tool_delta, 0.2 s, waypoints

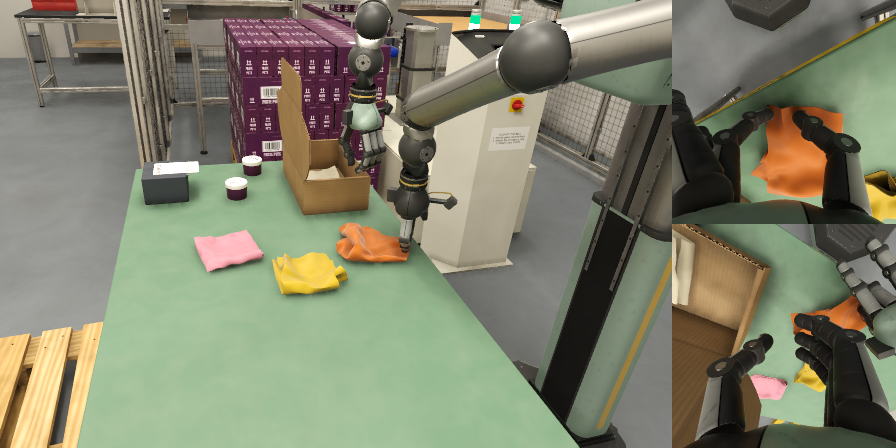R 71 427 1091, -1 100 -1, 71 0 -70, 24, tips 0 -22 145, 23 21 147, 0 20 147, -23 21 147. L 187 568 967, 3 100 7, -30 7 -95, 21, tips 0 19 144, 23 -103 129, 0 -20 147, -23 -96 135. Base. Camera 587, 2 48 88, 100 -4 0

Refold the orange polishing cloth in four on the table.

R500500500500500500501t500500500i500500500m500500500r500500500 L500499504496500500504t500504503i500500500m500499500r500496497 B500500500
